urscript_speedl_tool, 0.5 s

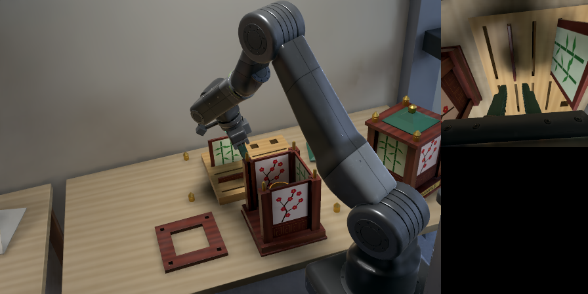R -8 793 1109, 25 97 5, -25 1 97, 26. Camera 899, -6 56 83, 99 10 0

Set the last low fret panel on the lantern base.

speedl(in_tool([0.016, 0.003, 0.059, 0.00, 0.00, 0.00]), a=5)
rq_move(195)
